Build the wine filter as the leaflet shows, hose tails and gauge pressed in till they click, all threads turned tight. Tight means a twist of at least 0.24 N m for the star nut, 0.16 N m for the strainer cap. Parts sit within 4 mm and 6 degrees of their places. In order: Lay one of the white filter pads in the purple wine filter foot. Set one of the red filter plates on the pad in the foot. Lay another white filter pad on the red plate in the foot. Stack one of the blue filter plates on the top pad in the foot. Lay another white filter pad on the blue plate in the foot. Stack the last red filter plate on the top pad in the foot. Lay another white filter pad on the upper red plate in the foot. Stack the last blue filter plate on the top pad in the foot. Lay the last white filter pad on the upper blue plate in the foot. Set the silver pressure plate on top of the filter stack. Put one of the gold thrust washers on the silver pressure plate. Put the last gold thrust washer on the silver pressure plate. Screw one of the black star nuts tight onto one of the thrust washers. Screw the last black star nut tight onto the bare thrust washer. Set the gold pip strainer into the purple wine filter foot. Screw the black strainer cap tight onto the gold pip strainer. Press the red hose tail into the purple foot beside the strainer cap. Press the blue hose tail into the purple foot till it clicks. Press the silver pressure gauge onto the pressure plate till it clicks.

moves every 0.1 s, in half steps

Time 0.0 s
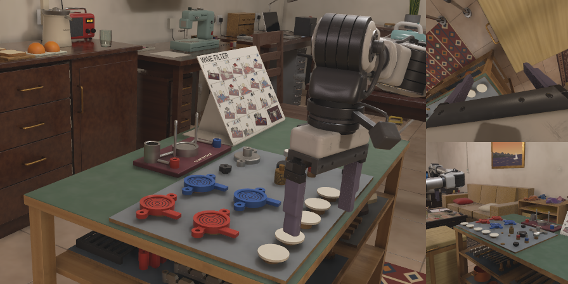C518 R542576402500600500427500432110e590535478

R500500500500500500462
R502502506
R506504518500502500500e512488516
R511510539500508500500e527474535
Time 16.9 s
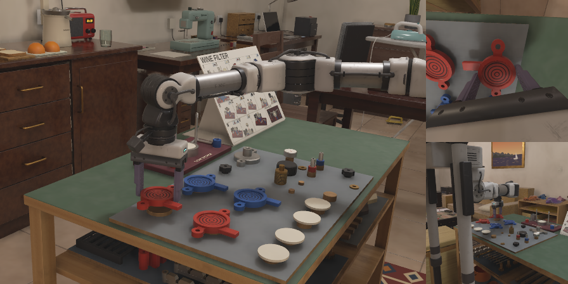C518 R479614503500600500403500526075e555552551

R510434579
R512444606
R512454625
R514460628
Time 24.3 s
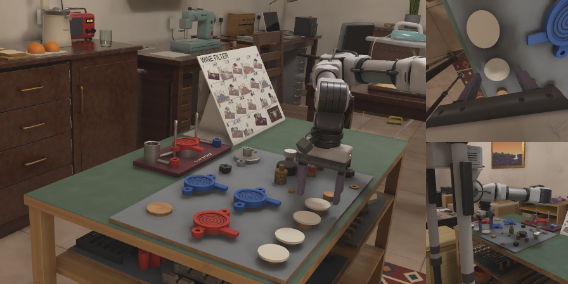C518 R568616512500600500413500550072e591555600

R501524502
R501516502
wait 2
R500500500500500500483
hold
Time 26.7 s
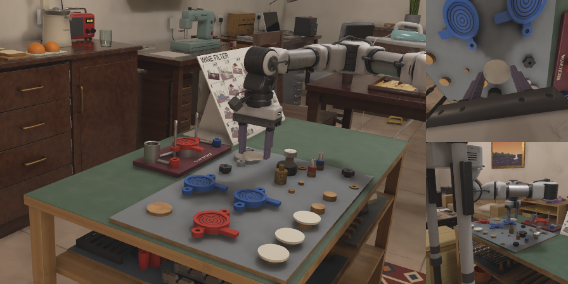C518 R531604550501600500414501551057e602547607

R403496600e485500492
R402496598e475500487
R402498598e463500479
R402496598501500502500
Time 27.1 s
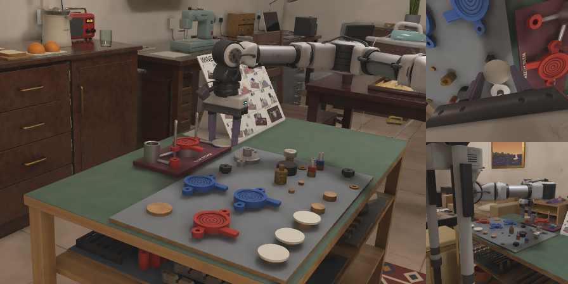C518 R512603570501600499414501551057e597547604

R402494598
R404500596
R409502588
R424506574
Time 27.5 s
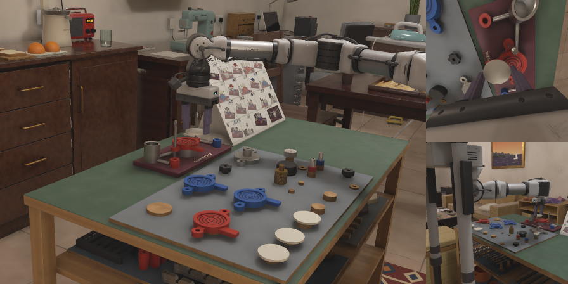C518 R494603589501600499414501551057e585545597

R449514549
R473522526
R488524508
R496516501
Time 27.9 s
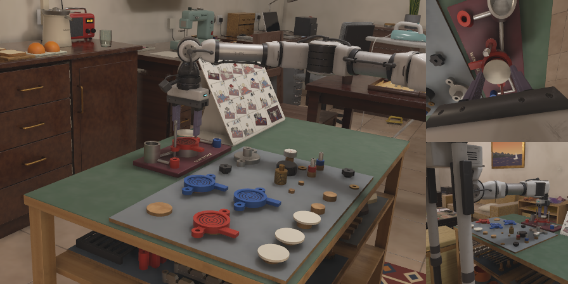C518 R488607594500600500414501551057e579547591

hold
R500502500
hold
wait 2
R500512500
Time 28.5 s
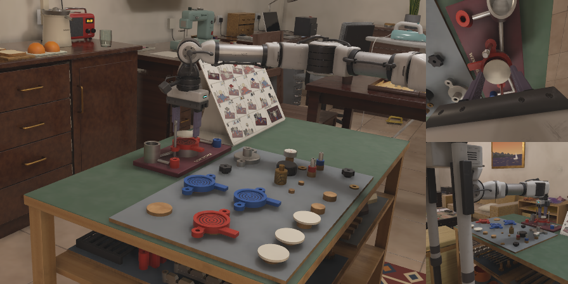C518 R488607594500600500414500551057e579547591

R499522498
R499526498
R500522500500500500511
hold
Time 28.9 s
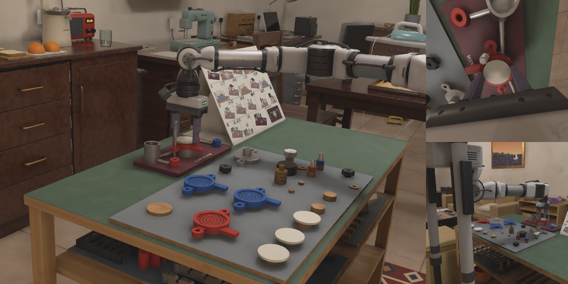C518 R488612594500600500414500551057e579549591

hold
R500500500
hold
hold
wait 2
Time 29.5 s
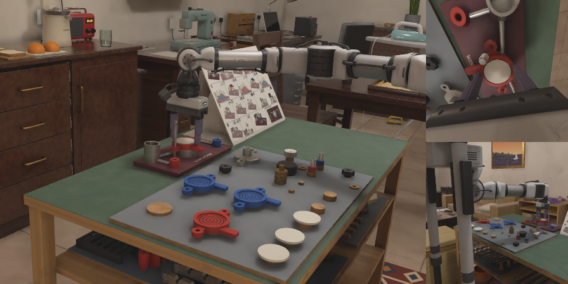C518 R488612594500600500414500551068e579550591

R500490500
R500476500
R501448496
R502426489500500500521
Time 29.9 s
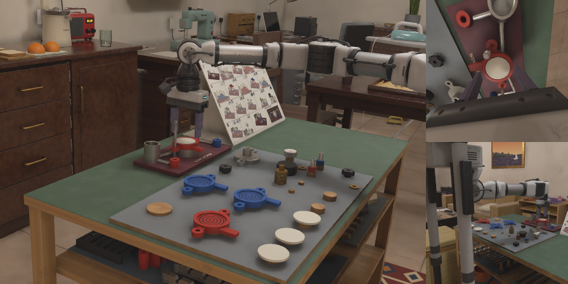C518 R489608593500600500414500551068e579547591

R506408468500504500500
R511408446500508500500
R516436415500512500500
R520474390500514500500
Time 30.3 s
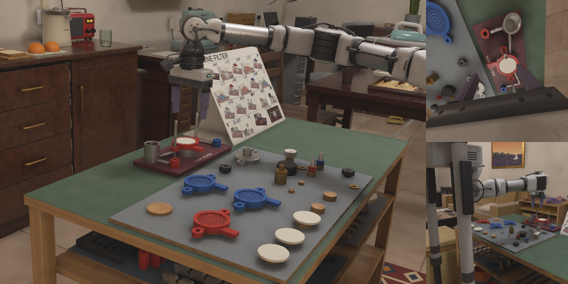C518 R491590581500600500417500556088e581539592

R524506376500514500500
R525520373500516500500e497518497
R525524373499516498500
R523526374497516499500
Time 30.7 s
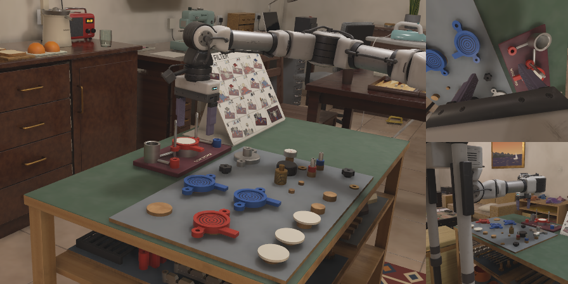C518 R496594555500600501424500565089e580541592

R522534378498516501500
R522550391500514500500
R515564419499510498500
R509570451499506498500
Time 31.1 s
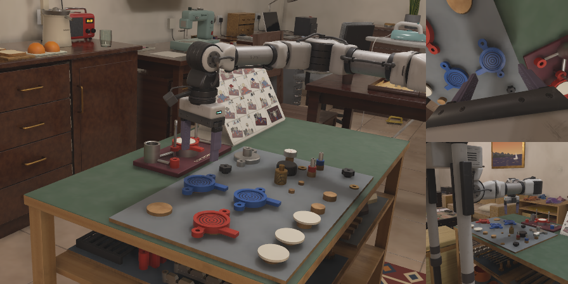C518 R500604536500600500430500571089e575545587

R506560479
R502542493
R500524500
R498514501
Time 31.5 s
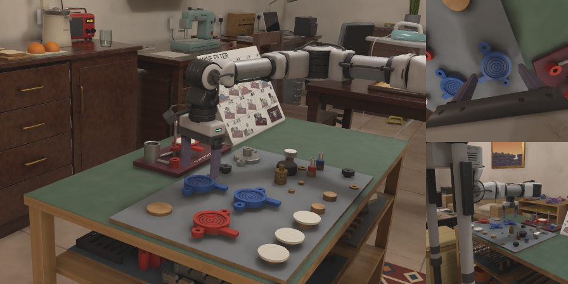C518 R500612534501600500430500571089e574550586

R498506501
hold
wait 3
R502508499
R504516499
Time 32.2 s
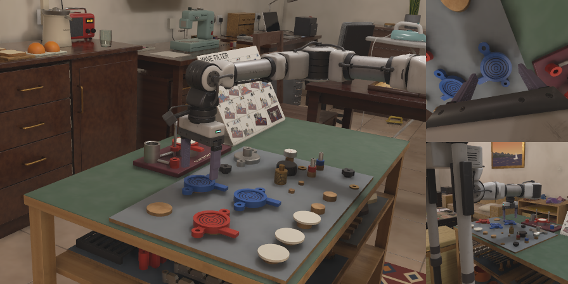C518 R500613534500600500430500571089e574550586

R504528499
R502534499
R502532499
R499522498
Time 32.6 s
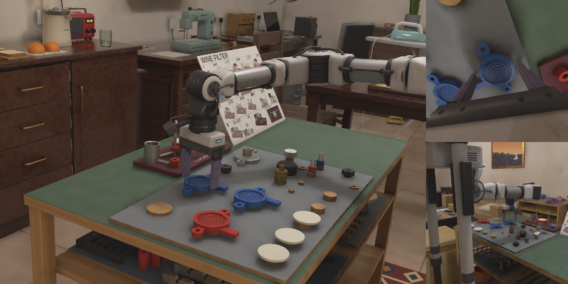C518 R501619534501600500430500571089e574553586

hold
R500504500
hold
R500500500500498500482
R500500500
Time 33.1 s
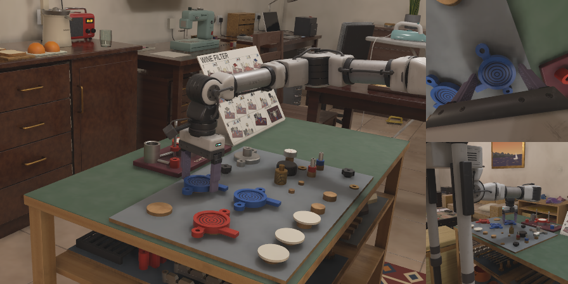C518 R501620534500600500430500571089e574554586

hold
hold
hold
hold
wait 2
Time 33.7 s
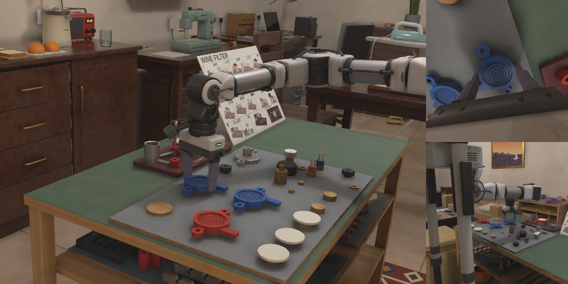C518 R501620534500600500429500571075e574554586

R500488500
R501472502
R499446509
R494424521
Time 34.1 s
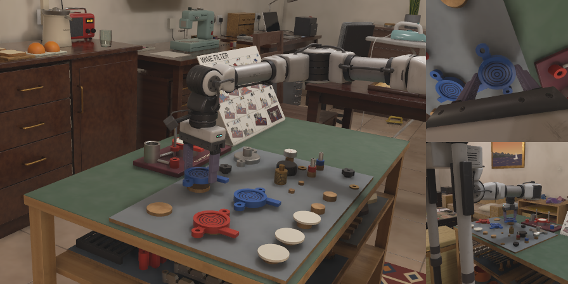C518 R500613535500600500429500571075e575551586

R489410548
R484410579
R481426606e525472525
R476444618e524478521
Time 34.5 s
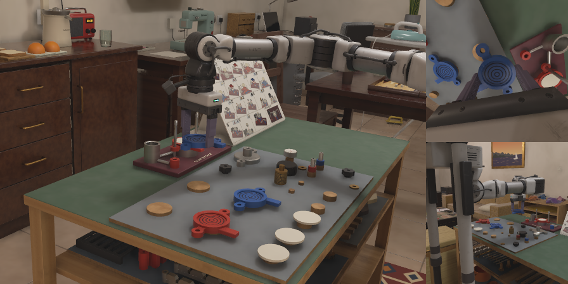C518 R497597551500600500429500571075e578543590

R474458625e523480518
R474460629e516478511
R476460628
R477466626
